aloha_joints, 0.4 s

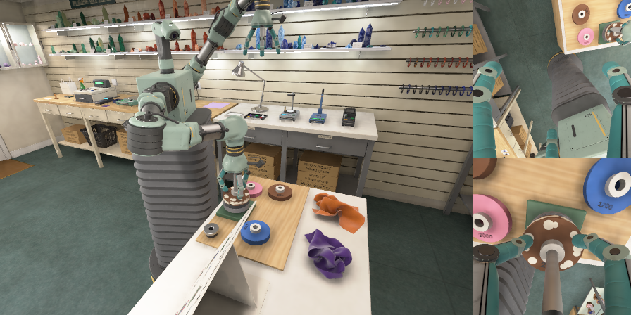R joints 90 77 -101 124 -126 97 -32, 360 -386 108, 0 0 -100, -63 -78 0, 63, tips 0 -39 147, 34 20 147, -34 20 147. L joints 141 -5 -109 45 -94 143 -95, 453 -31 557, 0 0 -100, 0 -100 0, 142, tips 0 82 147, 71 -41 147, -71 -41 147. Torso joints 475. Base. Camera 439 -1125 604, -9 89 -44, 100 8 -3
[2.463, -0.087, -1.909, 0.790, -1.642, 2.501, -1.665, 1.00, 0.000, 0.082, 0.147, 0.071, -0.041, 0.147, -0.071, -0.041, 0.147, 1.567, 1.346, -1.762, 2.171, -2.199, 1.691, -0.566, 0.44, 0.000, -0.039, 0.147, 0.034, 0.020, 0.147, -0.034, 0.020, 0.147, 0.475, 0.000, 0.000, 0.000]

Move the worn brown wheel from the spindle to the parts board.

[2.463, -0.087, -1.909, 0.790, -1.642, 2.501, -1.665, 1.00, 0.000, 0.082, 0.147, 0.071, -0.041, 0.147, -0.071, -0.041, 0.147, 1.558, 1.347, -1.764, 2.173, -2.203, 1.680, -0.559, 0.19, 0.000, -0.020, 0.147, 0.018, 0.010, 0.147, -0.017, 0.010, 0.147, 0.475, 0.000, 0.000, 0.000]
